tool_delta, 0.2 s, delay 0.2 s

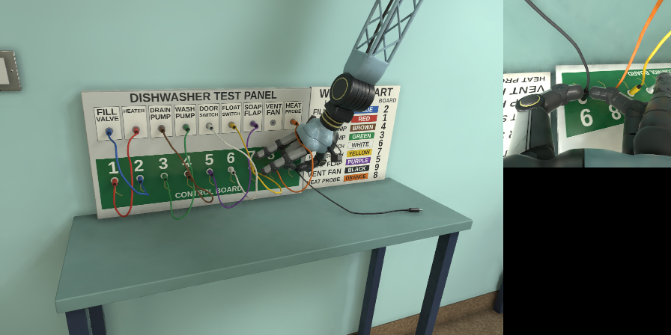R 136 348 961, -42 85 32, -85 -24 -46, 8, tips 0 -18 158, 30 119 162, 0 13 159, -30 118 163. Camera 450, 1 34 94, 100 -3 0

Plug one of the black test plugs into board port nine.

R509500506500498500492t500505498i500497502m500490498r500503497
